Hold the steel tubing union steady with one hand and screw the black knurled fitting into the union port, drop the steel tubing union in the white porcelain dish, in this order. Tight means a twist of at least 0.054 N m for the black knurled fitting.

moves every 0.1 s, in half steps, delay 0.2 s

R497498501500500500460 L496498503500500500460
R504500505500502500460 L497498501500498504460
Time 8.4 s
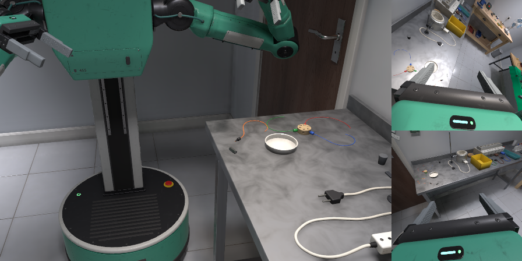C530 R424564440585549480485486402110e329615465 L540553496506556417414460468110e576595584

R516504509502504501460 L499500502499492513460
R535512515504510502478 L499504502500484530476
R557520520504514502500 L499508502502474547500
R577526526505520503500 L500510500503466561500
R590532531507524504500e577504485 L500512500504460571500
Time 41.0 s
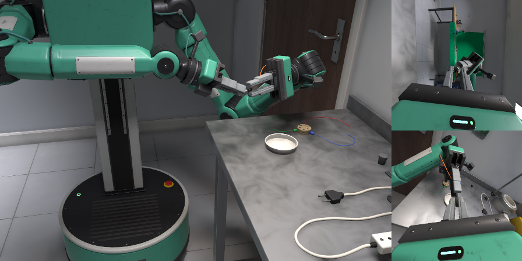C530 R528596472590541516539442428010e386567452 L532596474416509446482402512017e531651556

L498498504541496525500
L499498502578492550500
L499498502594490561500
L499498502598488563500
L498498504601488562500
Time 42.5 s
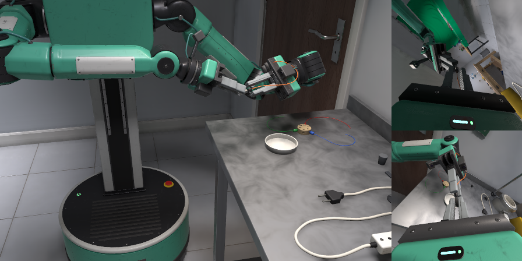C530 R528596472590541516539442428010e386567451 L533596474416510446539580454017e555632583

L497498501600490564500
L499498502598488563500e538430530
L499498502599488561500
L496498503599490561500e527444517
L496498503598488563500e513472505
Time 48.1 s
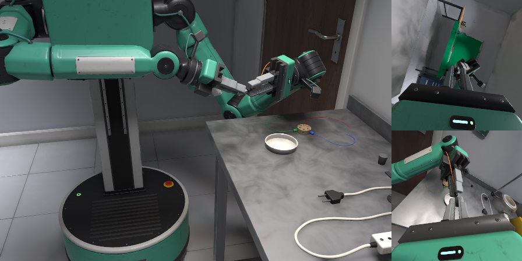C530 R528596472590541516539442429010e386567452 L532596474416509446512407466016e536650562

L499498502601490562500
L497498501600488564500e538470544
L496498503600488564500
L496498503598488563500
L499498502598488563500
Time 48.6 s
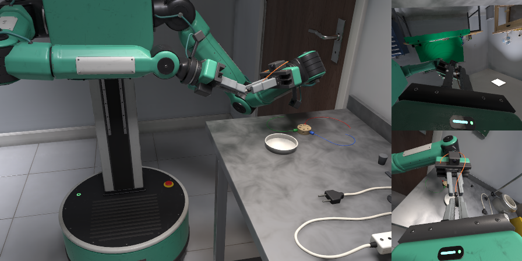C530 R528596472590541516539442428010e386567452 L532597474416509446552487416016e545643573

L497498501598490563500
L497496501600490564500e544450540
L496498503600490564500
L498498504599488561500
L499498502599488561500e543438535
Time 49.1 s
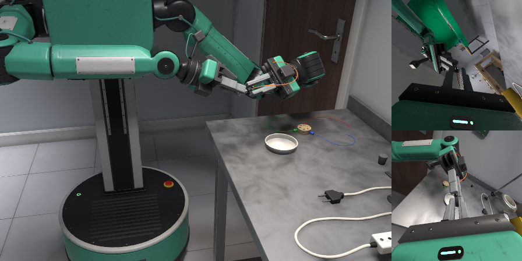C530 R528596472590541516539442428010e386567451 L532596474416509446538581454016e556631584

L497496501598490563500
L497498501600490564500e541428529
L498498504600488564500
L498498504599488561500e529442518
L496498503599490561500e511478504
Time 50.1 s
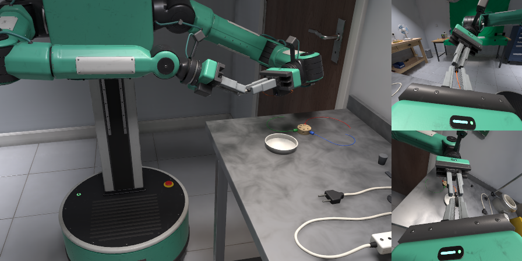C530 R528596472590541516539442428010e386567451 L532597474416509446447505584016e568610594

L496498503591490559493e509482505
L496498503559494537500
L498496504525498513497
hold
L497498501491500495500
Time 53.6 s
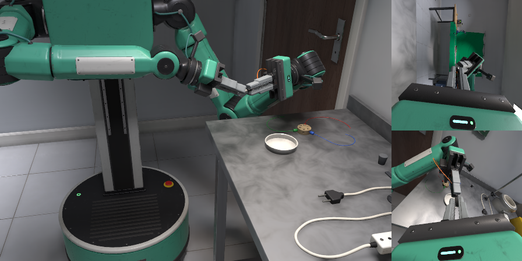C530 R528596472590541516539442428010e386567452 L532597473416509446482402511007e531652555

L499498502500500500510
hold
hold
hold
L496498503507500504500
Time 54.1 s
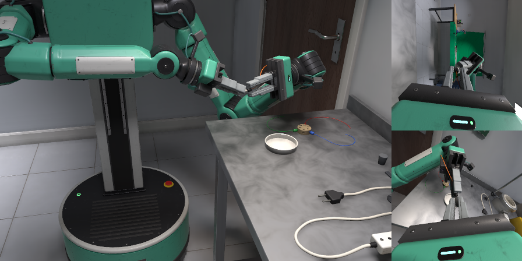C530 R528596472590541516539442428010e386567452 L532597474416509446482402511017e531652555

L496498503538496526500
L496498503576490549500
L499498502595488559500
L499498502598490563500
L497498501600490564500
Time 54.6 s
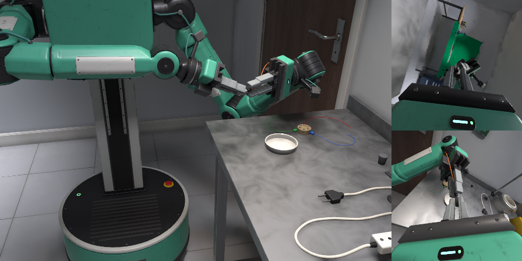C530 R528596472590541516539442429010e386567452 L532597474416510446506403474017e533651558

L496498503600488564500e538476544
L496496503599488561500
L498496504599488561500
L497498501600490564500
L497498501600490564500
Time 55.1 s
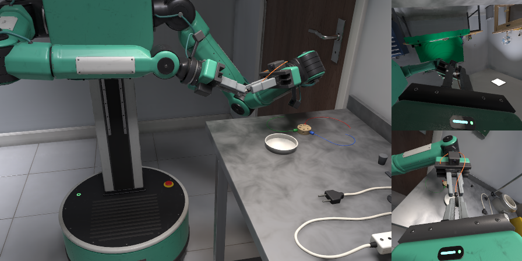C530 R528596473590541516539442429010e386567452 L532596474416510446552486416017e544644571

L497498501600488564500
L498498504599488561500
L498498504598488563500e543450542
L499498502598488563500
L497498501600490564500
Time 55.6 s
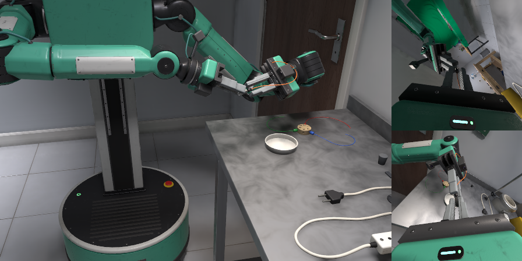C530 R528596472590541516539442428010e386567451 L532596474416509446538580454017e554634582

L497498501600490564500
L497498501598488563500e542430532
L496498503599488561500
L496498503601490562500
L498498504600490564500e523452513
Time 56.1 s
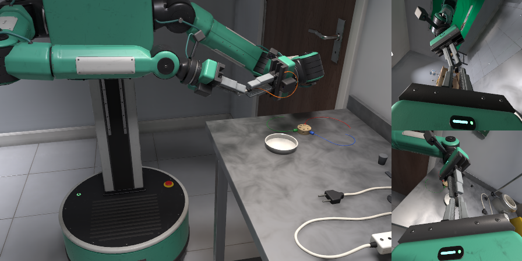C530 R528596472590541516539442428010e386567451 L532596474416510446484590541017e565616592

L499498502598488563500e507484504
L497498501598488563500e501500498
L497496501599488561500e500502496
L499496502599490561500e501500498
L498496504598490563500e503496499
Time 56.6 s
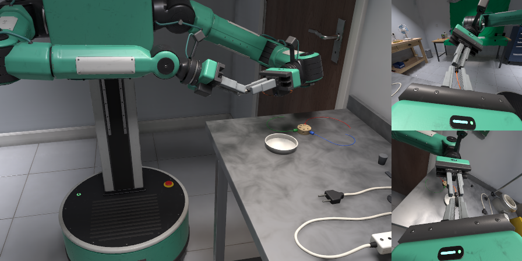C530 R528596472590541516539442428010e386567451 L532597473416509446446505584017e568610594

L496498503594490558493e511474504
L496498503559492537500
L497498501523496513496
L499498502504500502500
L499496502500500500497
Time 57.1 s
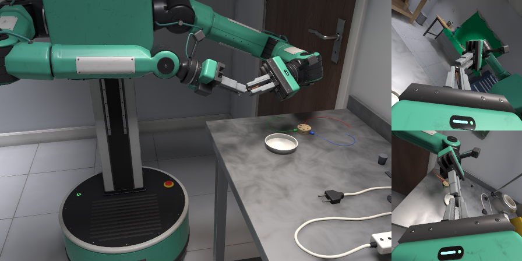C530 R528596473590541516539442429010e386567451 L532597474416509446453436561008e570606595

hold
L496498503491500495500
L497498501459504475500
L499496502422510450500
L499496502404512438500
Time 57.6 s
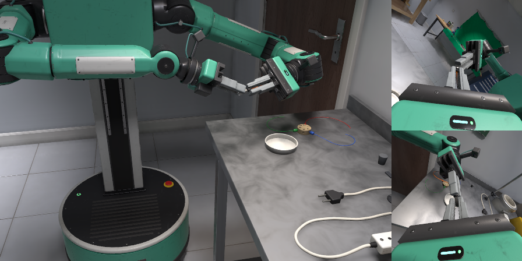C530 R528596472590541516539442429010e386567451 L532597474416509446450447569007e569609594

L497498501399510438500e462574470
L496498503401510439500
L498496504401512439500
L499496502399512438500
L497498501399512438500
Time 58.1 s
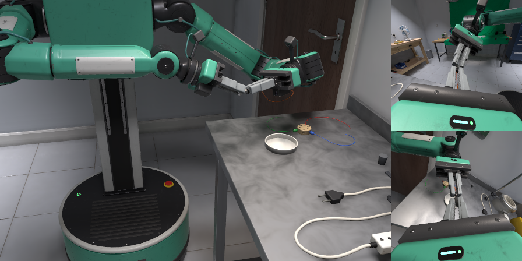C530 R528596473590541516539442429010e386567451 L532597474416510446456548576007e559628586

L496498503400512436500
L498496504400512436500
L498496504399512438500
L499498502401512439500
L499498502401512439500
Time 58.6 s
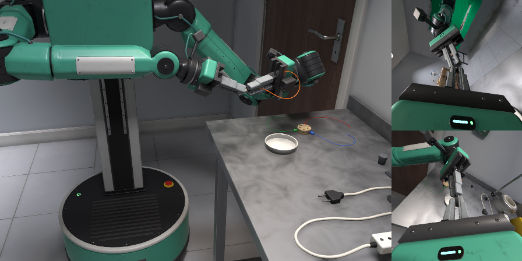C530 R528596473590541516539442429010e386567452 L532597474416510446509600504007e547641575

L499498502400512436500
L498496504400510436500
L498496504400510436500
L499498502400512436500
L499498502400512436500
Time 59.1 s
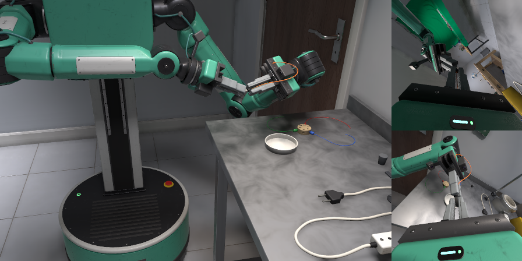C530 R529596473590541516539442429010e386567452 L532596474416510446552547428007e538649564

L499498502401512439500
L499498502402512437500e492504489
L499498502400512436500e500500496
L498498504400512436500e507496508
L498498504399512438500e500500500
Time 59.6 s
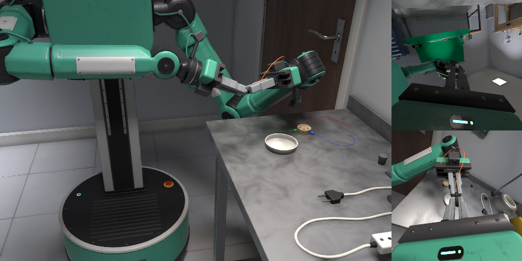C530 R529596472590541515539442428010e386567452 L532597473416510446540445427007e533651558

L498498504400510436500e502500501
L497498501400510436500e499500497
L499496502407510440500
L499496502441508463500
hold
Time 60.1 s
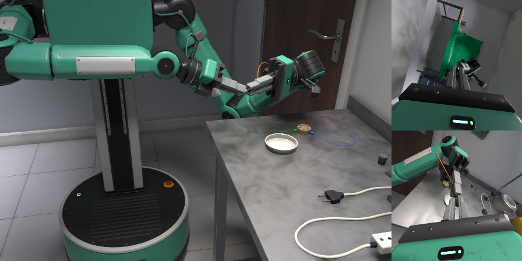C530 R528596472590541516539442428010e386567452 L532597473416510446493400493007e533651558

L499498502496500498500
hold
hold
L499496502500500500509
hold
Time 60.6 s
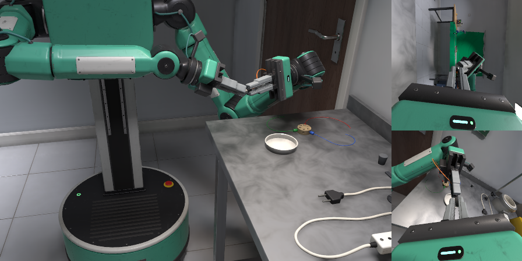C530 R529596472590541516539442428010e386567452 L532597473416509446482402511007e531652556

hold
hold
L497498501507500504500
L497498501541496525500
L498498504576490549500
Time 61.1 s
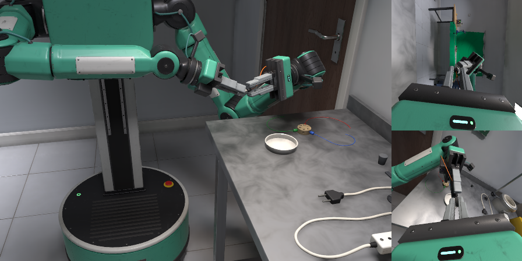C530 R528596472590541516539442428010e386567452 L532597473416509446483402509016e532651556

L498498504594488561500
L498498504598490563500
L499498502600490564500
L497498501601488562500
L496498503599488561500
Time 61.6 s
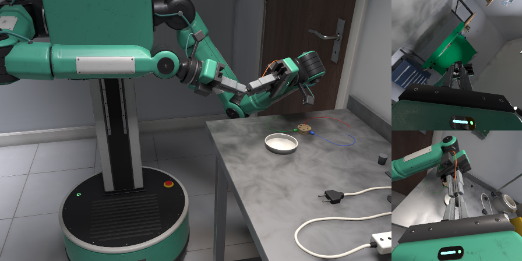C530 R528596472590541516539442429010e386567452 L532597474416509446533430437016e539648565

L496496503598488563500
L497498501600490564500
L499498502600490564500e543462542
L499498502598488563500
L496498503598488563500
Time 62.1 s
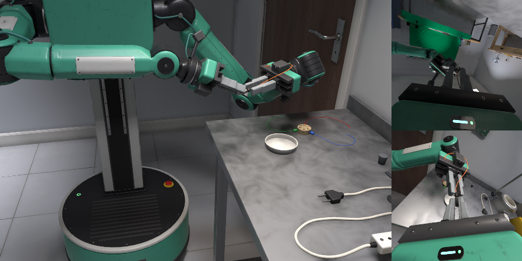C530 R528596472590541516539442428010e386567452 L532597473416509447554529421016e549640576

L496498503600490564500
L497498501601490562500e545442538
L499498502599490561500
L498496504598488563500
L496496503600488564500e539430533
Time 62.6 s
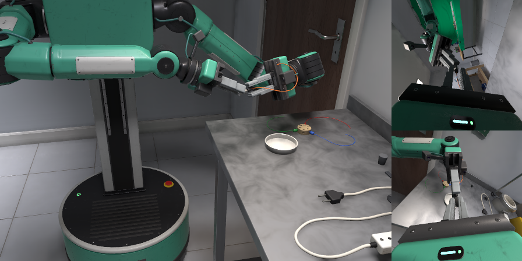C530 R528596472590541516539442428010e386567451 L532597474416510447519597488016e560626587

L497498501598488563500
L497498501599490561500e533434518
L497498501600490564500e520460509
L499496502598488563500e506486501
L498498504599488561500e502498501
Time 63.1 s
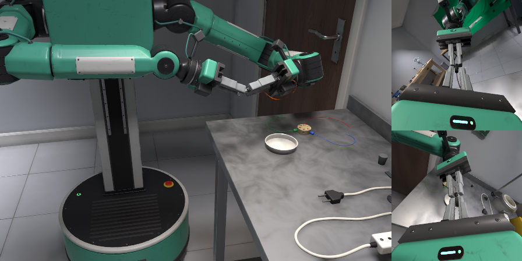C530 R528596472590541516539442428010e386567452 L532596473416509447464564568016e568610593

L496498503599490561500e499504497
L497498501600490564500e502498496
L499498502600488564500e506486501
L498498504592490557493
L496496503558494536500
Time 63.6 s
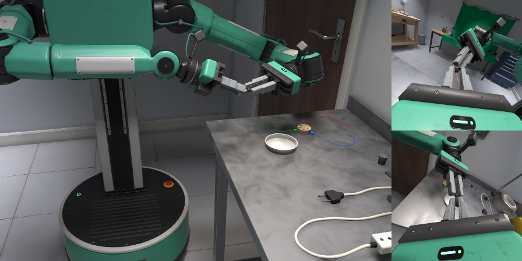C530 R528596472590541516539442428010e386567451 L532597473416509446447463576016e569609594

L497496501523496513495
L496498503504498502497
L496498503500500500500
L497498501500500500497
L499498502494502494500
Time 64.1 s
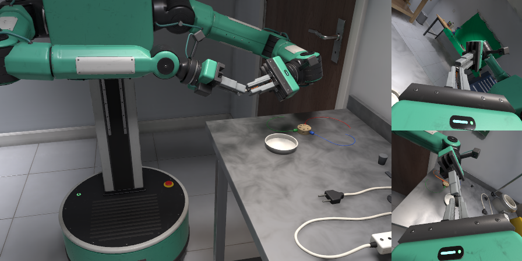C530 R528596473590541516539442429010e386567451 L532597474416509446454436561008e571604595

L498498504460506473500
L498498504422508450500
L496498503403510440500
L497496501399512438500
L497498501400512436500
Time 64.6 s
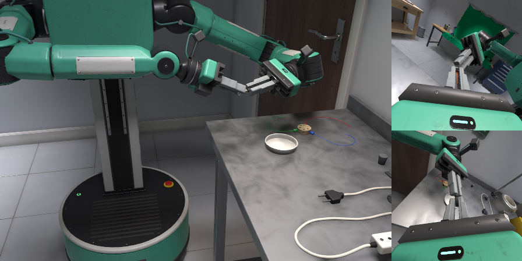C530 R528596473590541516539442429010e386567451 L532597474416510446445475580007e568611594

L499498502400512436500
L498498504401512439500e459560462
L498496504401512439500
L498496504399512438500
L499498502400512436500
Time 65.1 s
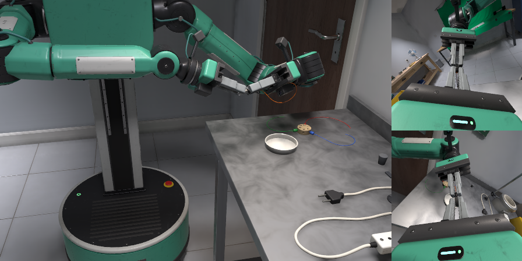C530 R528596473590541516539442428010e386567452 L532597474416509446474580555007e555633583

L499498502400512436500
L499496502399512438500
L498496504399512438500
L498498504400510436500
L499498502402510437500
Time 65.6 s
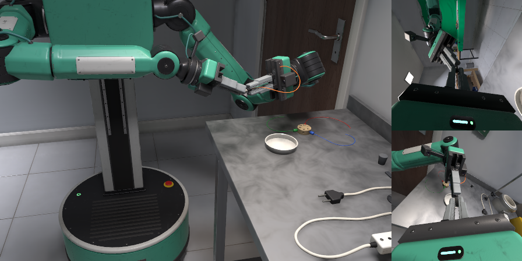C530 R529596473590541516539442428010e386567452 L532597473416509446530590469007e544644571

L499496502402512437500
L499496502400512436500
L498496504400512436500
L498496504400512436500
L499496502400512436500e487506482
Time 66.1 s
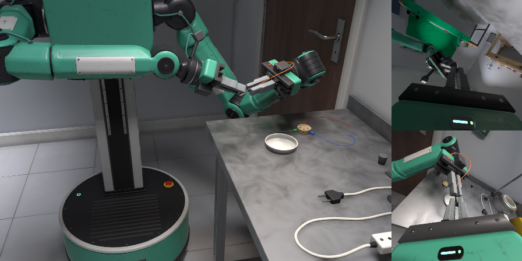C530 R529596473590541516539442429009e386567452 L532597474416510446555506416007e535650561

L499498502399512438500e497502494
L498498504399512438500e504498505
L498498504400512436500e502498501
L499496502400512436500e498500495
L499496502400512436504e501500498
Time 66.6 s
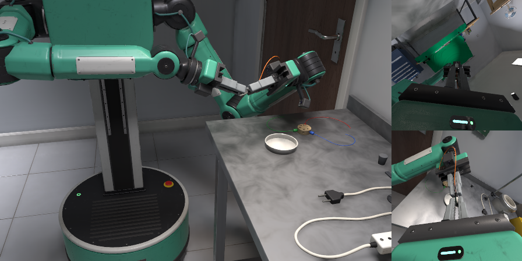C530 R529596473590541516539442429008e386567452 L532597474416509446522416451008e533651559

L499498502405510441500
L498498504439506462500
L499498502476502485500
L499496502
hold
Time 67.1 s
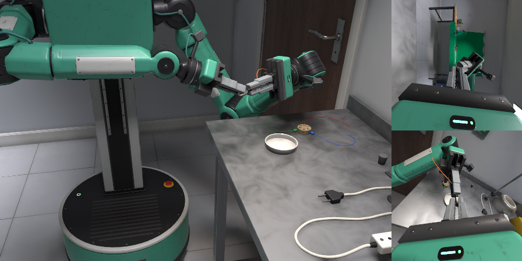C530 R528596472590541516539442429008e386567452 L532597474416510446482402511008e532651556

hold
hold
R496500503500500500536
hold
hold
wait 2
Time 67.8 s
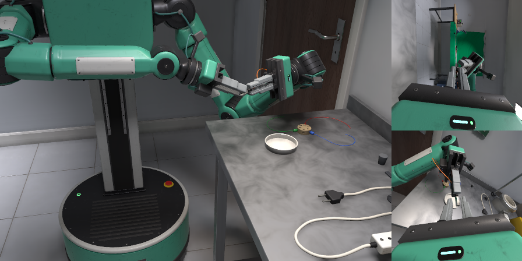C530 R528596472590541516539442428031e386567452 L532597474416510446482402511008e532651556

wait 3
R496496503
R495496502
R484492500498500499525
R473486499
R458480497
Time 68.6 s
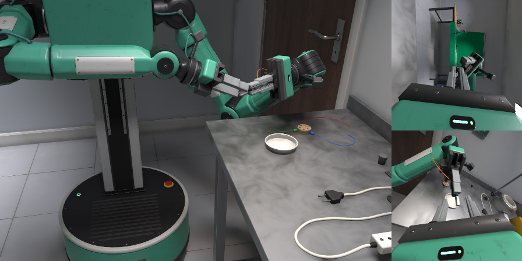C530 R527596472590541515539442429050e385567451 L532597474416510446482402511008e532651556

R444474494
R429472496 L499500502497498496500
R422470496 L504502502497494489500
R414472499 L508506502494486481500
R408472502e412484495 L513508505492480473500
